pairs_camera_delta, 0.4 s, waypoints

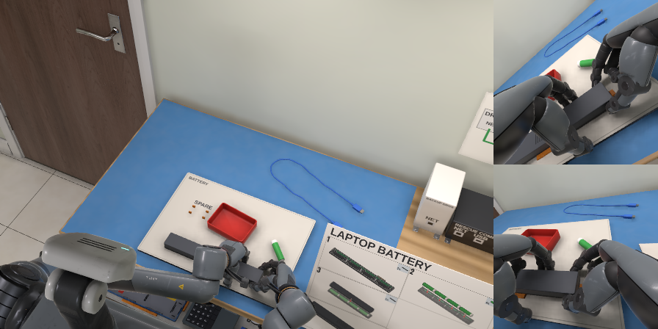R 34 301 1535, -66 21 72, 51 -57 64, 22, tips 17 20 124, 26 73 125, 6 44 75, -13 40 67. L -33 285 1542, -2 66 75, -40 68 -61, 64, tips 17 -8 124, 27 -87 124, 6 -88 124, -13 -40 67. Base. Camera 1409, 2 -63 -78

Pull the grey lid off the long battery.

R: position x=+0 y=-3 z=-3 grip=-19 thumb thumb_x=+4 thumb_y=+39 thumb_z=-14 index index_x=-3 index_y=-37 index_z=-16 middle middle_x=+0 middle_y=+0 middle_z=-3 ring ring_x=+0 ring_y=+0 ring_z=-4 | L: position x=-1 y=+8 z=+6 rotation rx=-1.1 ry=-0.8 rz=+0.8 grip=-3 thumb thumb_x=+0 thumb_y=+0 thumb_z=+0 index index_x=+0 index_y=+1 index_z=+0 middle middle_x=+0 middle_y=+4 middle_z=+2 ring ring_x=+0 ring_y=+1 ring_z=+0 | base forward=+0 left=+0 turn_left=+0.0
